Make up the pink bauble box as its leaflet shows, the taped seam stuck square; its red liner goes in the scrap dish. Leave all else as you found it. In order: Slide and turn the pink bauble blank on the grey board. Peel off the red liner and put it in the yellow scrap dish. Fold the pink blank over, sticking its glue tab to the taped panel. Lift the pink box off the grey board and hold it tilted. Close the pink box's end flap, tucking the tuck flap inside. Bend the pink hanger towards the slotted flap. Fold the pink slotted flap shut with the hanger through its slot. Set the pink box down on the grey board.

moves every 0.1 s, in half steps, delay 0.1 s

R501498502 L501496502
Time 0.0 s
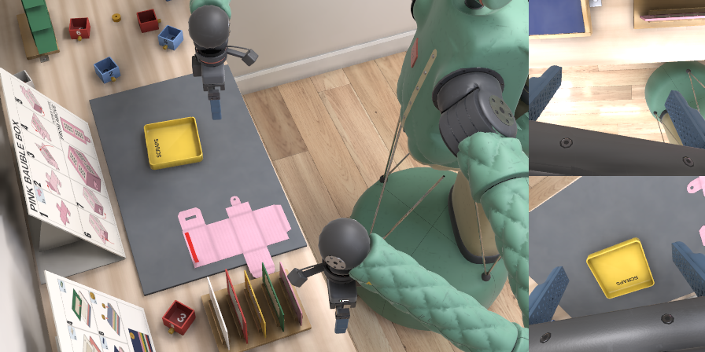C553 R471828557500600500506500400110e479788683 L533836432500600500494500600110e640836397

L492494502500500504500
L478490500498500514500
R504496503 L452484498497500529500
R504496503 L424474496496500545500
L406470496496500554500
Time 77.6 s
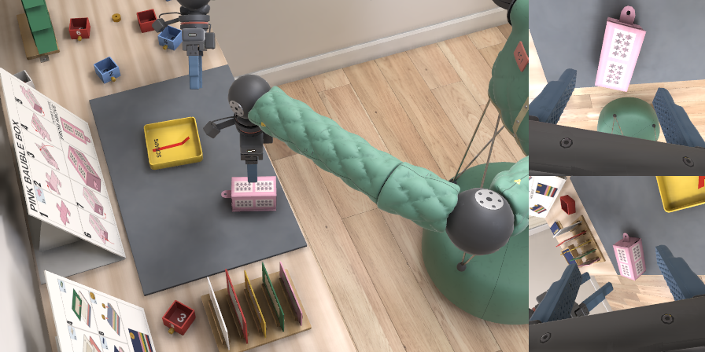C553 R459823560501570428499572570079e532831692 L491839518499600499497501600082e596782445

done
